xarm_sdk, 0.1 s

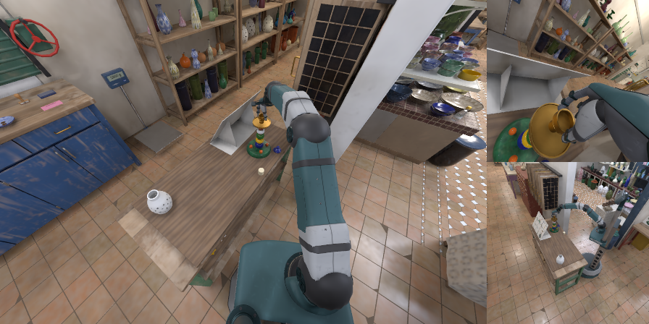R 788 169 292, 0 0 -100, 98 20 0, 15, tips -2 26 124, 32 66 125, 6 44 70. Base. Head 7 52. Camera 15 182 847, 61 7 -79, 12 -99 0
arm.set_servo_cartesian([788.5, 168.5, 292.2, 179.9, -0.1, 101.8])
arm.set_gripper_position(129)
arm.move_thumb(-2.3, 25.6, 124.5)
arm.move_index(32.3, 65.8, 125.5)
arm.move_middle(6.2, 44.5, 69.8)
base.move(0.0, 0.0, 0.0)
head.move(6.8, 51.7)

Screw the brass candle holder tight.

arm.set_servo_cartesian([788.6, 168.2, 292.5, 180.1, 0.0, 101.7])
arm.set_gripper_position(26)
arm.move_thumb(10.7, 33.6, 123.5)
arm.move_index(24.3, 58.8, 122.5)
arm.move_middle(6.2, 44.5, 69.1)
